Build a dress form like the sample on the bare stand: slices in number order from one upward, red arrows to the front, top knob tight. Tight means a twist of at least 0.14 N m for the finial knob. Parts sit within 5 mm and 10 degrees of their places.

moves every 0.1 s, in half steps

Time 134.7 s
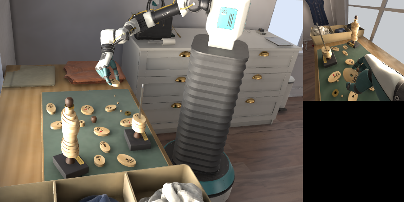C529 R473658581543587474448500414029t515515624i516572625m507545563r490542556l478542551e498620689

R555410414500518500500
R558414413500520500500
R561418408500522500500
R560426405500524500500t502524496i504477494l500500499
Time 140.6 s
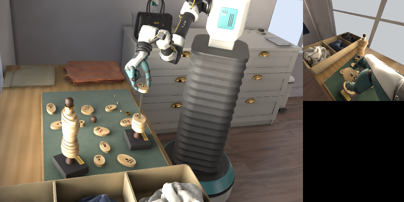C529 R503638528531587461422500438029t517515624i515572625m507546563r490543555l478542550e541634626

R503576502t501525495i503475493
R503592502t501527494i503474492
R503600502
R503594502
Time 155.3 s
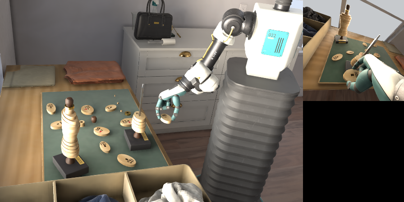C529 R532665521497596474400499508025t515518624i516572625m507545563r490542556l478542551e575659599

R522488513
R508496502
Rt502518497r500501500
hold
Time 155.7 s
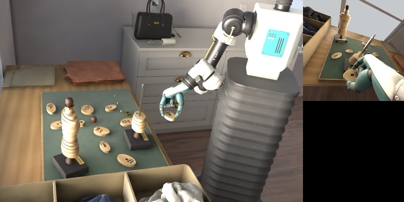C529 R534663522497597474400499508025t515518624i516572625m507545563r490542556l478542551e578659599

hold
hold
R503498497
R503498495
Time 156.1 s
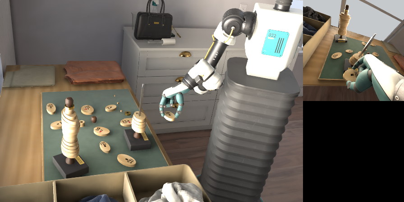C529 R534664522497597474400500508025t515518624i516572625m507545563r490543556l478542551e578659599

hold
R503498497
hold
hold
B499499500
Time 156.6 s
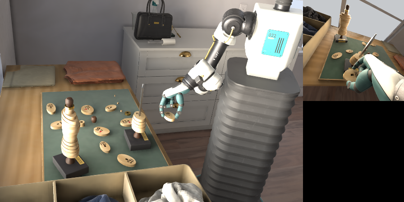C529 R534664522497597474400500508025t515518624i516572625m507545563r490543556l478542551e578659598

B496497500
B491493500
B485489500
B481485500
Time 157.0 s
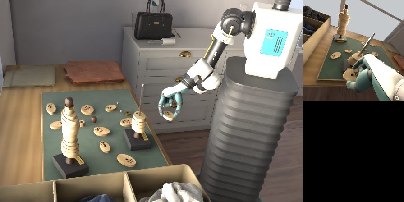C529 R533664525497597475400499508025t515518624i516572625m507545563r490543556l478542551e576659602

R501496506498498500500 B476482500
B472479500
B469477499
B466475499
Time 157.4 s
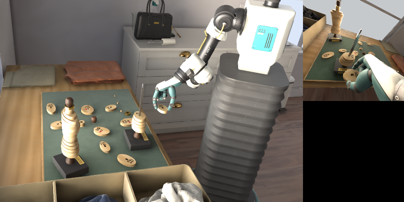C529 R527664538498597474400500507025t515518624i516572625m507545563r490543556l478542551e570659616

B463473500
B461471500
B460469499
B459469499
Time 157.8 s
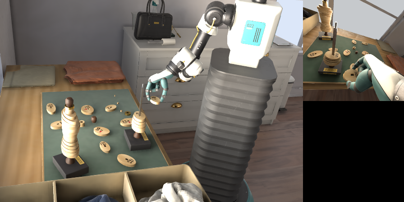C529 R519664557498597474400500508025t515518624i516572625m507545563r490543556l478542551e563659634

B459469500
B459469500
B461470500
B462472499
